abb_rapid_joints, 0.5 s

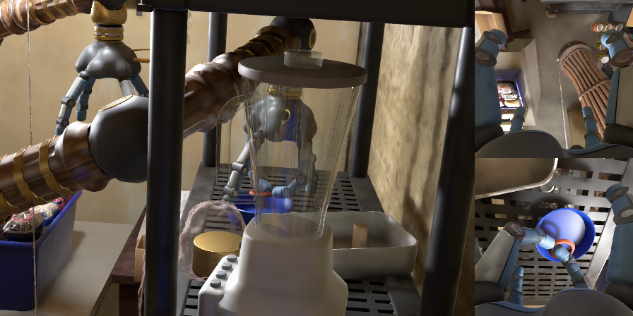R joints 66 115 -80 82 -65 106 106, 655 -492 46, -7 -2 -100, -8 100 -1, 4, tips 0 -12 162, 116 0 177, 0 12 163, -116 0 177. L joints 17 117 -74 88 -62 105 -11, 584 -64 87, 0 0 -100, 0 -100 0, 195, tips 0 110 179, 110 0 179, 0 -110 179, -110 0 179. Torso joints 405. Camera -194 -1300 462, 66 70 -29, 74 -67 6
T_ROB_R: MoveAbsJ [65.9,115.4,-80.4,81.9,-65.1,106.3,106.1], vmax, fine, tool0;
T_ROB_R: g_MoveTo 3.9;
T_ROB_R: Set_thumb [0.0,-11.8,161.8];
T_ROB_R: Set_index [115.6,0.2,176.6];
T_ROB_R: Set_middle [0.1,11.7,162.9];
T_ROB_R: Set_ring [-115.6,0.0,176.9];
T_ROB_L: MoveAbsJ [17.1,117.3,-73.7,88.3,-62.3,105.3,-11.0], vmax, fine, tool0;
T_ROB_L: g_MoveTo 195.4;
T_ROB_L: Set_thumb [0.0,109.8,178.8];
T_ROB_L: Set_index [109.7,0.0,178.8];
T_ROB_L: Set_middle [0.0,-109.7,178.8];
T_ROB_L: Set_ring [-109.8,0.0,178.8];
Set_torso [405.3];

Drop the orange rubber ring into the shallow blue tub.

T_ROB_R: MoveAbsJ [65.8,116.1,-82.3,85.2,-67.6,104.8,109.6], vmax, fine, tool0;
T_ROB_R: g_MoveTo 1.0;
T_ROB_R: Set_thumb [0.0,-11.8,161.3];
T_ROB_R: Set_index [115.2,0.2,176.7];
T_ROB_R: Set_middle [0.1,11.2,162.4];
T_ROB_R: Set_ring [-115.2,0.0,177.1];
